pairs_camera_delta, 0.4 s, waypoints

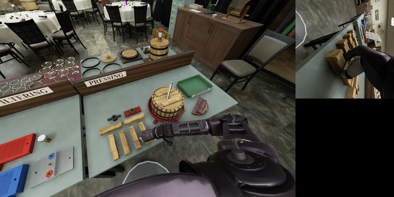R -13 242 641, -19 22 96, -91 33 -26, 27, tips 13 19 104, 19 58 105, 5 58 105, -8 34 52, -17 33 46. Base. Head -14 52. Camera 1447, 0 -62 -78

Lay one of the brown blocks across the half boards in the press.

position x=+31 y=-55 z=-62 rotation rx=+0.4 ry=-0.5 rz=+0.4 grip=-15 thumb thumb_x=+2 thumb_y=+24 thumb_z=-8 index index_x=-1 index_y=-12 index_z=-3 middle middle_x=+0 middle_y=-13 middle_z=-4 ring ring_x=+0 ring_y=+0 ring_z=-3 little little_x=+0 little_y=+0 little_z=-3
